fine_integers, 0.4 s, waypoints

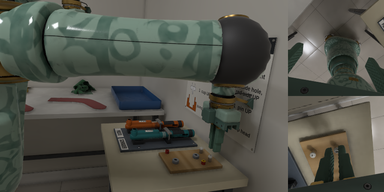R 545 -395 60, 1 1 -100, -56 -83 -1, 10. L 439 174 320, 0 0 -100, 0 -100 0, 110. Base. Camera -16 -592 330, 74 63 -24, 65 -75 6
54469,-39544,5955,-29944,9209,-76,981,43891,17381,31981,31411,14,-9,11000,0,0,0

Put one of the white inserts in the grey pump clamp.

54250,-39312,4248,-29945,9206,-73,991,43878,17374,31987,31410,15,0,11000,-8,-10,-2
